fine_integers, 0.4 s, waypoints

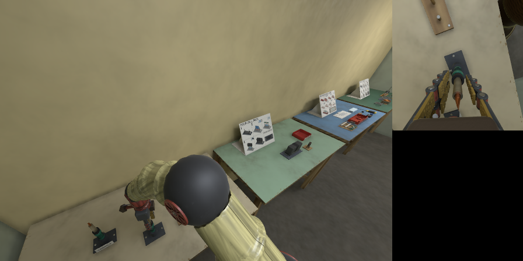R 422 333 144, 0 0 -100, -100 1 0, 38. Base. Camera 62 176 933, 80 -18 -57, -22 -98 0
42187,33259,14440,22140,-22262,-2,3802,0,0,0

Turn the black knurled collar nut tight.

42213,33302,14484,29600,-10339,-106,3804,38,-17,1
